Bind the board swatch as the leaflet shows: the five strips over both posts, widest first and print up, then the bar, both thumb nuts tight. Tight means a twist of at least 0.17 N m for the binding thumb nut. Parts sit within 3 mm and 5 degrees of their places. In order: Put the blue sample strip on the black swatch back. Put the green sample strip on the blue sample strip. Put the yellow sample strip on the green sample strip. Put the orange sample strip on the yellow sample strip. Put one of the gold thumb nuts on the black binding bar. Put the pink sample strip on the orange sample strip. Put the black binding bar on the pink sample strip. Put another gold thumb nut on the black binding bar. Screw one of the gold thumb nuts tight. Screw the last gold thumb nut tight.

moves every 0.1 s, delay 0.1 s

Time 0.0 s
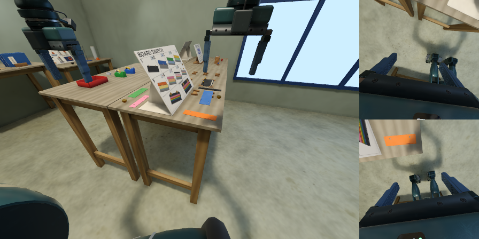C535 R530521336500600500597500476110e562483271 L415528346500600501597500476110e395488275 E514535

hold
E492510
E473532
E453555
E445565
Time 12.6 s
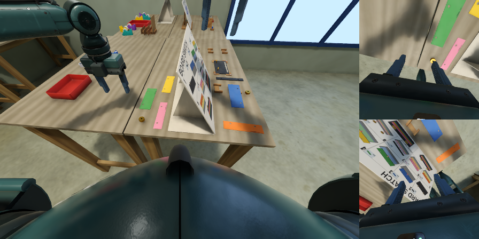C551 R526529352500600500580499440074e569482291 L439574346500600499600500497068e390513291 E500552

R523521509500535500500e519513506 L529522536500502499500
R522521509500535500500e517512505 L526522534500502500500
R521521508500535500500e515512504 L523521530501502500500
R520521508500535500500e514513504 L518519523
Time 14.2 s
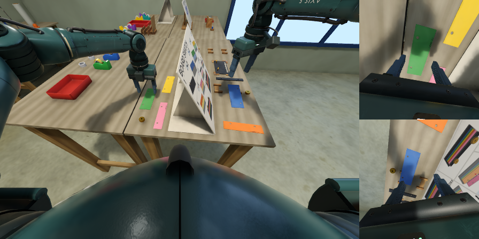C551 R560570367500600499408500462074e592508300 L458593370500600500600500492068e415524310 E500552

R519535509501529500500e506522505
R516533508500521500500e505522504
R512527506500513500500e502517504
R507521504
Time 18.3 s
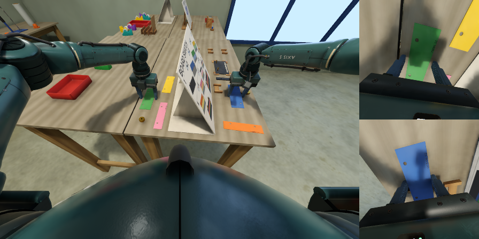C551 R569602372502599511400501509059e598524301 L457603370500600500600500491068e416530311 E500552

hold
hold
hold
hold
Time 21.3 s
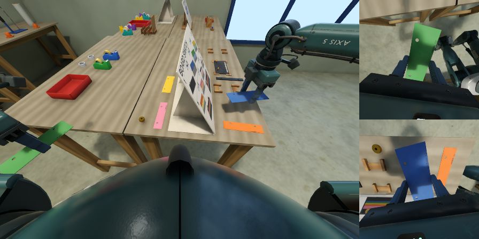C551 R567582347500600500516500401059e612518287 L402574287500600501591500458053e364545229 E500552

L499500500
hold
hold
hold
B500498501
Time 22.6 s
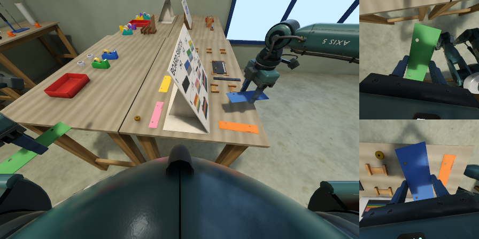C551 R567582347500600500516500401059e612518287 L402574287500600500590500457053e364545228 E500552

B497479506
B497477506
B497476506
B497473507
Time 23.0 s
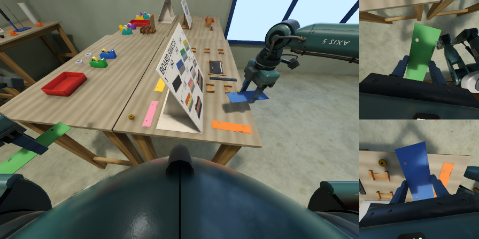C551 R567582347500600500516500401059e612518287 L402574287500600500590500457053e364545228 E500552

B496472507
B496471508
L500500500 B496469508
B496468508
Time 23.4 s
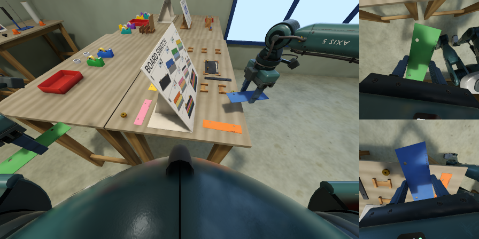C551 R567582347500600500516500401059e612518287 L402574287500600500590500457053e364545228 E500552

B496467509
B496466509
B496464509
B496463510
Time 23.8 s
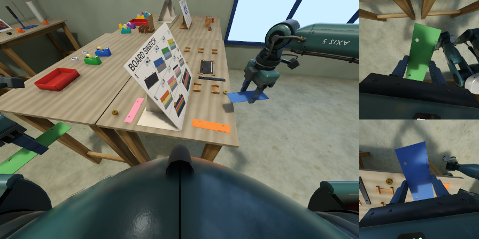C551 R567582347500600500516500401059e612518287 L402574287500600500590500457053e364545228 E500552

B496463510
B495462510
B495460510
B495460511
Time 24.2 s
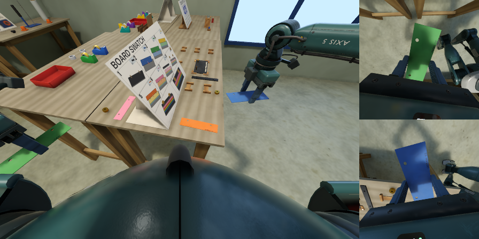C551 R567582347500600500516500401059e612518287 L402574287500600500590500457053e364545228 E500552

B495460511
B495460511
B495459511
B495459511
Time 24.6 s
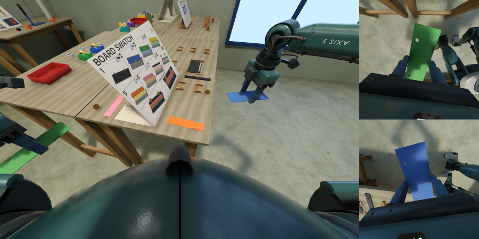C551 R567582347500600500516500401059e612518287 L402574287500600500590500457053e364545228 E500552

B495459510
B495459510
B495459511
B495459511
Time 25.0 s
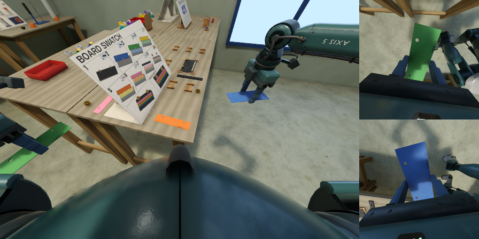C551 R567582347500600500516500401059e612518287 L402574287500600500590500457053e364545228 E500552

B495459511
B495460510
B496462510
B496462510
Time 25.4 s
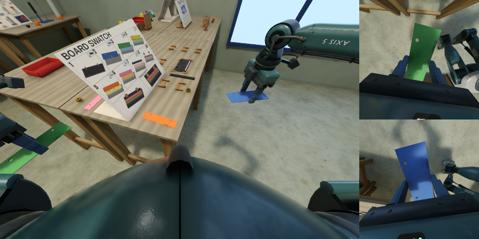C551 R567582347500600500516500401059e612518287 L402574287500600500590500457053e364545228 E500552

B496462510
B495464510
B495465509
B496466509
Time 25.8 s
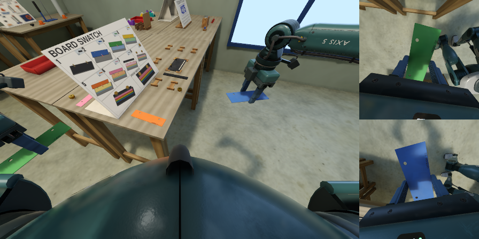C551 R567582347500600500516500401059e611518287 L402574287500600500590500457053e364545228 E500552

B496467509
B496468508
B496470508
B497471508
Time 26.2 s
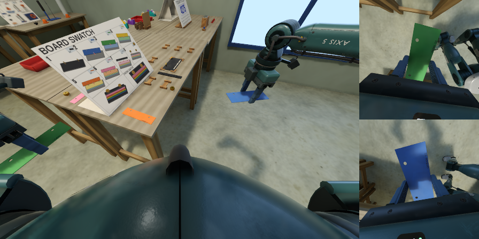C551 R567582347500600500516500401059e612518287 L402574287500600500590500457053e364545228 E500552

B497473507
B497475506
B497476506
B497477506
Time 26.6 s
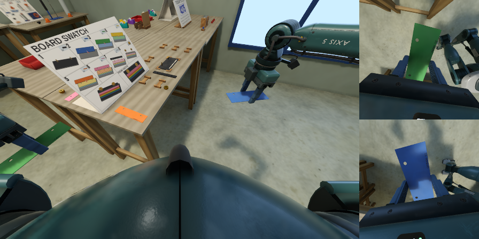C551 R567582347500600500516500401059e612518287 L402574287500600500590500457053e364545228 E500552

B497480506
B498482505
B498484504
B498485504
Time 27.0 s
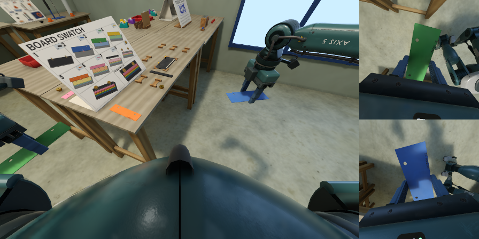C551 R567582347500600500516500401059e612518287 L402574287500600500590500457053e364545228 E500552

B498487503
B499490503
B499492502
B499494502
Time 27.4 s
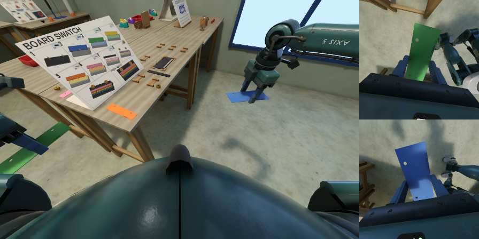C551 R567582347500600500516500401059e612518287 L402574287500600500590500457053e364545228 E500552

B499496501
hold
B502498501
B508496505
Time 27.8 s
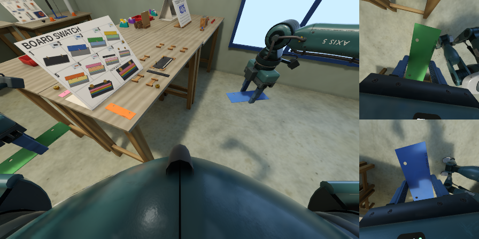C551 R567582347500600500516500401059e612518287 L402574287500600500590500457053e364545228 E500552

B514492510
B521488515
B527484519
B534480523
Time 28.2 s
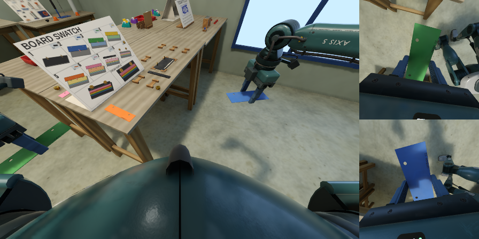C551 R567582347500600500516500401059e612518287 L402574287500600500590500457053e364545228 E500552

B539477527
B544475530
B548473533
B553471537
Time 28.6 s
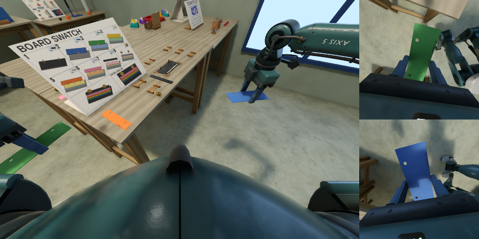C551 R567582347500600500516500401059e612518287 L402574287500600500590500457053e364545228 E500552

B556469539
B558468541
B561466543
B563466543
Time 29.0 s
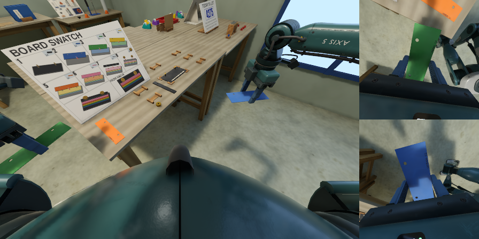C551 R567582347500600500516500401059e612518288 L402574287500600500590500457053e364545228 E500552

B563466543
B564465544
B562466543
B560467542
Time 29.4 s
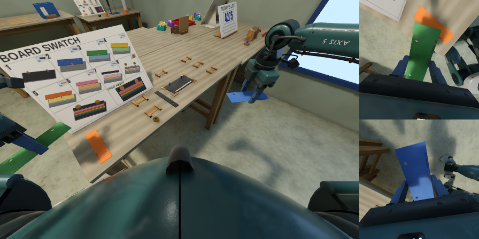C551 R567582347500600500516500401059e612518287 L402574287500600500590500457053e364545228 E500552

B558468541
B556469539
B552471536
B547473532
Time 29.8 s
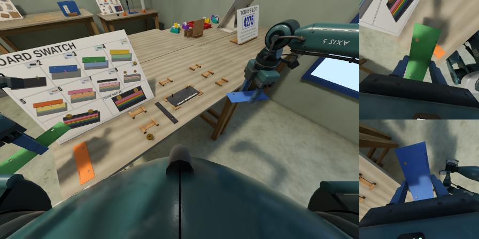C551 R567582347500600500516500401059e612518287 L402574287500600500590500457053e364545228 E500552

B542476529
B538479526
B532482523
B525485518
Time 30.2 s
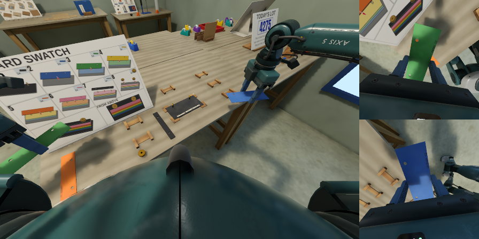C551 R567582347500600500516500401059e612518287 L402574287500600500590500457053e364545228 E500552

B519488514
B513492509
B507496504
hold
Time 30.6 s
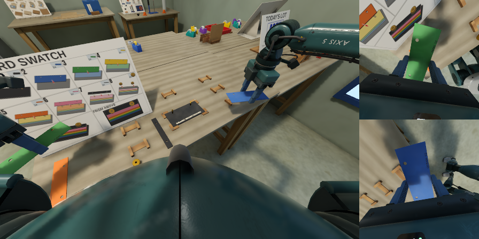C552 R567583347500600500516500401059e612518287 L402574287500600500590500457053e364545228 E500552

hold
hold
hold
R489501502500499500500
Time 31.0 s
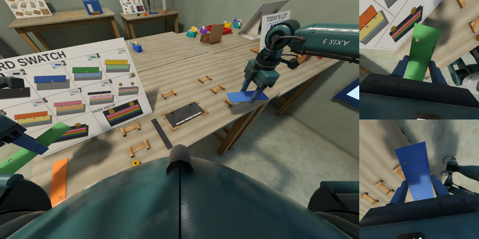C551 R567582347500600500516500401059e612518287 L402574287500600500590500457053e364545228 E500552

R477502504500498500500
R466503506500496500500
R459503507500494500500
R453503507500493500500
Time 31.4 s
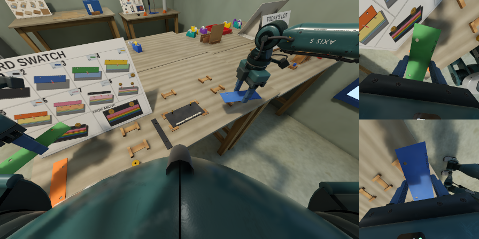C551 R558583349500600500519500402059e607518292 L402574287500600500590500457053e364545228 E500552

R448504508500491500500e465497525
R448504509500490500500
R448504509501490500500
R448504508501490501500
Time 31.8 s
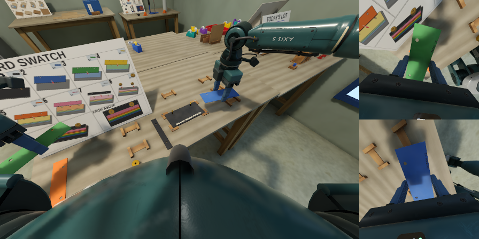C551 R537585352501600500531499405059e592517303 L402574287500600500590500457053e364545228 E500552

R449504508500490501500
R449505508500491500500
R450504508501492500500
R454506508501493500500
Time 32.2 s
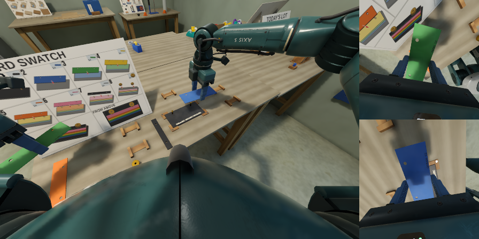C551 R515587355500600499545499410059e574520311 L402574287500600500590500457053e364545228 E500552

R460508507500494501500
R469511505500496501500
R478513504501497500500
R488513502
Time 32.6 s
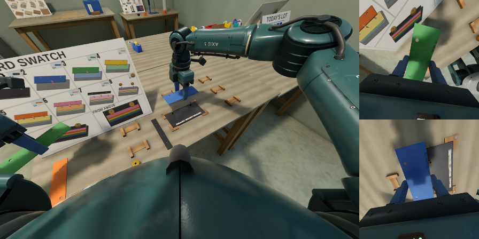C551 R497590358500600499552499415059e557524314 L402574287500600500590500457053e364545228 E500552

R496512501
R500507501
Re499499500
hold
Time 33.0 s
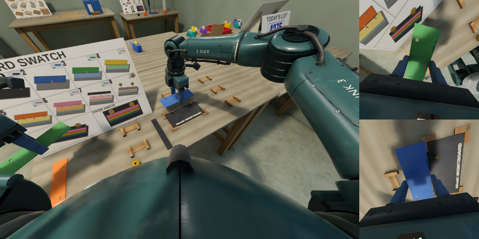C551 R494595359500600500553500415059e554527314 L402574287500600500590500457053e364545228 E500552

hold
hold
hold
hold
R504500492
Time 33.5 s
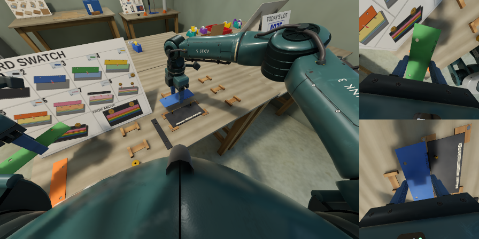C551 R494595359500600500553500415059e553527314 L402574287500600500590500457053e364545228 E500552

R509501483
R513501477499500500500
R514501474
R512501476
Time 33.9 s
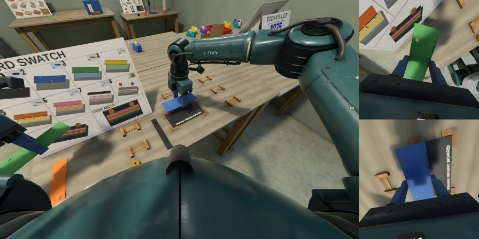C551 R498595351500600500553500415059e560525314 L402574287500600500590500457053e364545228 E500552

R510501480
R507503486
R505504493
R502504497
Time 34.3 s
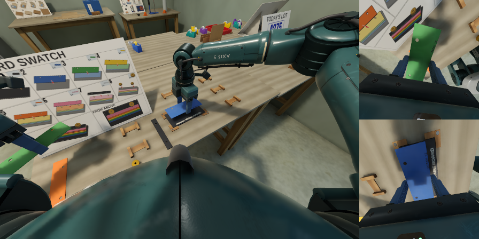C551 R502596344500600500553500415059e568523313 L402574287500600500590500457053e364545228 E500552

R500503499
R500503500
R500503500
hold
